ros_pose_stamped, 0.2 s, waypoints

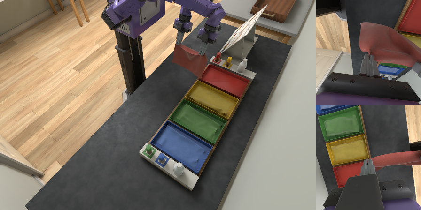R 536 -55 1079, 0 -34 -94, -100 0 0, 2. L 381 -55 1083, 0 -34 -94, 100 0 0, 2. Base. Camera 853 -869 1800, -35 44 -83, 80 60 -3
right_pose: {position: {x: 0.5365, y: -0.0548, z: 1.0794}, orientation: {x: 0.697, y: -0.696, z: 0.122, w: 0.125}}
right_gripper: {position: 0.0020}
left_pose: {position: {x: 0.3810, y: -0.0549, z: 1.0832}, orientation: {x: 0.696, y: 0.697, z: -0.122, w: 0.123}}
left_gripper: {position: 0.0020}
base: {forward: 0.0000, left: 0.0000, turn_left: 0.000}

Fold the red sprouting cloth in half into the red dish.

right_pose: {position: {x: 0.5371, y: -0.0547, z: 1.0792}, orientation: {x: 0.697, y: -0.696, z: 0.121, w: 0.125}}
right_gripper: {position: 0.0000}
left_pose: {position: {x: 0.3812, y: -0.0549, z: 1.0831}, orientation: {x: 0.695, y: 0.697, z: -0.124, w: 0.122}}
left_gripper: {position: 0.0000}
base: {forward: 0.0544, left: 0.0002, turn_left: 0.010}
